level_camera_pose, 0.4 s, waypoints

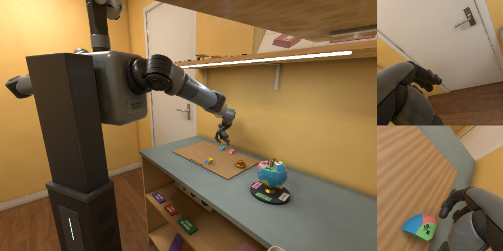R 239 436 1203, 30 95 -5, -51 20 84, 31, tips 17 14 124, 27 79 109, 6 44 74, -14 68 121. L -568 57 1254, 1 100 -1, -41 0 -91, 96, tips 17 13 122, 29 -106 123, 6 -107 125, -18 -107 121. Base. Camera 495, 0 25 97, 100 1 0
R560609551530595495449520584031t500500500i500500500m500500500r500500500 L358514564501600499459500409096t500500500i500500500m500500500r500500500 B500500500

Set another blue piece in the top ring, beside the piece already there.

R558610551530595495449520584030t500501500
